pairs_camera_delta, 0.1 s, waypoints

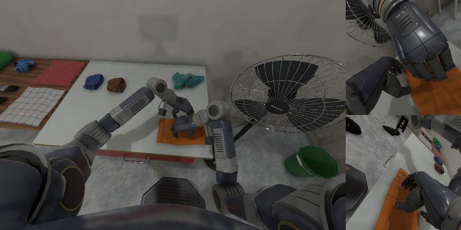R 47 98 624, 0 55 84, -99 -10 6, 46, tips 15 16 124, 21 77 125, 4 77 125, -13 78 122, -28 79 109. L 48 12 680, 0 55 84, -100 -2 2, 46, tips 15 -16 124, 21 -77 125, 4 -78 125, -13 -78 122, -28 -80 110. Base. Head 5 57. Camera 1431, 0 -54 -84

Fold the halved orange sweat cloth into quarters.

R: position x=+0 y=+0 z=+1 rotation rx=+0.0 ry=-0.2 rz=-0.4 grip=-1 thumb thumb_x=+0 thumb_y=+0 thumb_z=+0 index index_x=+0 index_y=+0 index_z=+0 middle middle_x=+0 middle_y=-1 middle_z=+0 ring ring_x=+0 ring_y=+0 ring_z=+0 little little_x=+0 little_y=-1 little_z=+0 | L: position x=+1 y=+0 z=+1 rotation rx=-0.1 ry=+0.3 rz=+0.4 grip=+1 thumb thumb_x=+0 thumb_y=+0 thumb_z=+0 index index_x=+0 index_y=+0 index_z=+0 middle middle_x=+0 middle_y=+0 middle_z=+0 ring ring_x=+0 ring_y=+0 ring_z=+0 little little_x=+0 little_y=+0 little_z=+0 | base forward=+0 left=+0 turn_left=+0.0 | head pan=-0.7 tilt=+0.0
